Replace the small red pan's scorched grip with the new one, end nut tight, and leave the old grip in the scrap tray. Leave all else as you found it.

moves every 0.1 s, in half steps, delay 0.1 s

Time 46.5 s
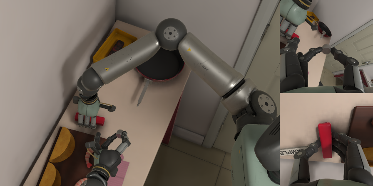C558 R481891460500600500482500402027t500477646i523521647m500522647r477522647e547783477 L509852422533523591575435489021t500520644i523422645m500482646r477422645e537856309

Rt500522491i500490497m500490497r500490497
R503496497t500529487i500485495m500486495r500485496
R503484497t500527488
R504472499500498500500i500485495m500485495r500485495
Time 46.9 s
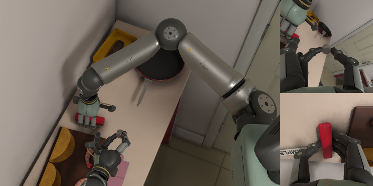C558 R481890460500600500482500402024t500479645i523521647m500521647r477521646e547783477 L509852422533523591575435489021t500520644i523422645m500482646r477422645e537856309

R510454496500490500500
R520442493500480500500
R535452488500462500500e525472513
R549474486501446499500e526480517
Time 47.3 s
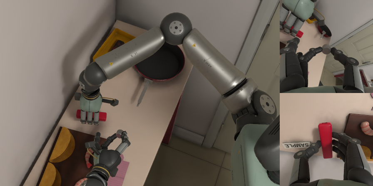C558 R484881459500600500494500400024t500479645i523521647m500521647r477521646e550777478 L509852422533523591575435489021t500520644i523422645m500482646r477422645e537856309

R553490485501438499500
R555496483500436500500
R556498482500438500500
R558498481500438500500
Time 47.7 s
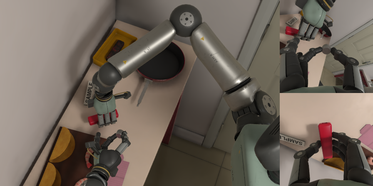C558 R496879455500600500540500408024t500479645i523521647m500521647r477521646e557773482 L509852422533523591575435489021t500520644i523422645m500482646r477422645e537856309

R559496479501440499500
R563496481501438499500e525494516
R562498479499440499500
R560498484499444499500
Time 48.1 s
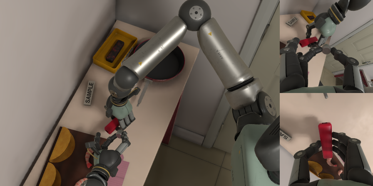C558 R508879451500600500577500437024t500479645i523521647m500521647r477521646e564770486 L509852422533523591575435489021t500520644i523422645m500482646r477422645e537856309

R554498495501452499500
R545498505501466499500
R528498513500482500500
R516498518
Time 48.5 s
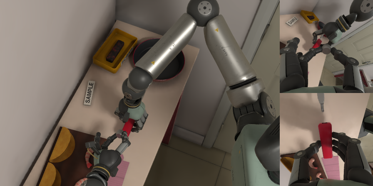C558 R519879451500600500593500465024t500479645i523521647m500521647r477521646e570769490 L509852422533523591575435489021t500520644i523422645m500482646r477422645e537856309

R508498512
hold
hold
hold
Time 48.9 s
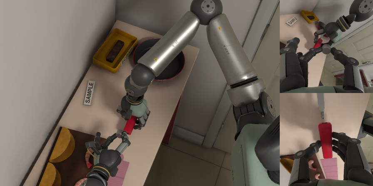C558 R520879453500600500594500466024t500479645i523521647m500521647r477521646e573770492 L509852422533523591575435489021t500520644i523422645m500482646r477422645e537856309

R499498501
R497498505
R502496509
R506496510
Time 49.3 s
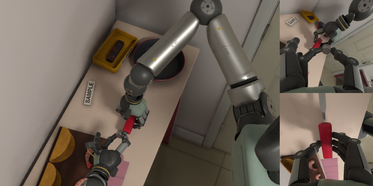C558 R519879454500600500594500465024t500479645i523521647m500521647r477521646e573770492 L509852422533523591575435489021t500520644i523422645m500482646r477422645e537856309

R507498507
R504500504
R503500503
R503500503
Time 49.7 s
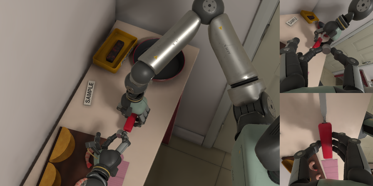C558 R520879456500600500594500465024t500479645i523521647m500521647r477521646e574770493 L509852422533523591575435489021t500520644i523422645m500482646r477422645e537856309

R505498506
R506494510
R506494510
R507494507
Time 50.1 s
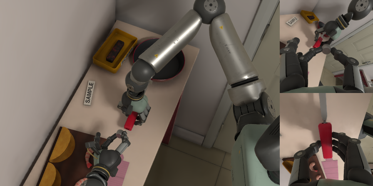C558 R521879458500600500594500465024t500479645i523521647m500521647r477521646e576771494 L509852422533523591575435489021t500520644i523422645m500482646r477422645e537856309

R504498504
R503500503
R504500502
R505500503
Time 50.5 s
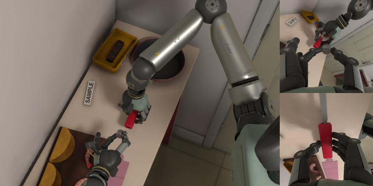C558 R521879460500600500594500465024t500479645i523521647m500521647r477521646e577771495 L509852422533523591575435489021t500520644i523422645m500482646r477422645e537856309

R505498506 Lm500523490
R505496506
R504496507
R505496509
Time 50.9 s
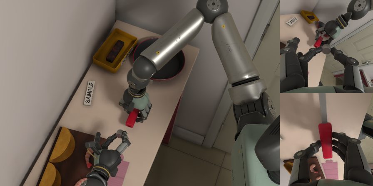C558 R522879461500600500594500465024t500479645i523521647m500521647r477521646e578772496 L509852422533523591575435489021t500520644i523422645m500482646r477422645e537856309

R505496506t500525489i500484494
R504496502500498500500
hold
hold
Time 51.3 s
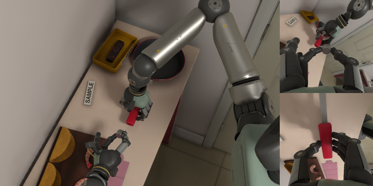C558 R523879463500600500594500466024t500479645i523521647m500521646r477521646e579772497 L509852422533523591575435489021t500520644i523422645m500482646r477422645e537856309

R506498510
R511498525
R517496543
R522496558e545528529
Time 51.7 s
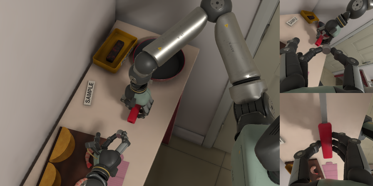C558 R524879467500600500594500466024t500479645i523521646m500521646r477521646e582773499 L509852422533523592575435489021t500520644i523422645m500482646r477422645e537856309

R525496564e549536531
R525498561e544524522
R521498548e529502509
R517498534e518496502 L501498499
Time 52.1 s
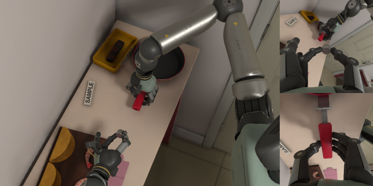C558 R529879481500600499594500466024t500479645i523521646m500521646r477521646e593780505 L509852422533523591575435489021t500520644i523422645m500482646r477422645e537856309

R510496520e507494499 L505500509
R508496515e504494499 L513502526
R506490513499500501500e510490499 L524506554
R506480510494500503500e520492501 L533508576
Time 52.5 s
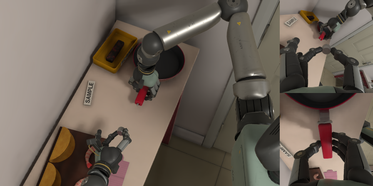C558 R531879485500600499594500466024t500479645i523521646m500521646r477521646e597780506 L510853426533523592575435489021t500520644i523422645m500482646r477422645e537856311

R508464512488500505500e534490502 L537510590
R510452515483500508500e544488501 L540512596
R510448518480500507500e548494503 L540510596
R510452518481500506500 L536510586
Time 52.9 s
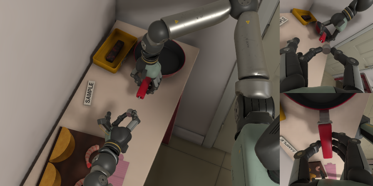C558 R532872489496599488594500466024t500479645i523521646m500521646r477521646e605778506 L518856447534523591575435489021t500520644i523422645m500482646r477422645e539856324

R509462513486500505500 L530512573
R507474507490500504500 L524510557
R503486503 L516508539
L513504526
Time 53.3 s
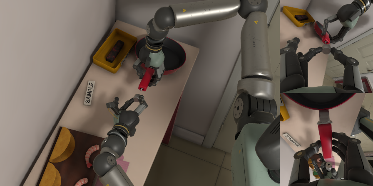C558 R533865491492597478594500466024t500479645i523521646m500521646r477521646e612778506 L524859463534523591575435489021t500520644i523422645m500482646r477422645e542854336

R503496497 L508502512
hold
hold
hold
L504498502
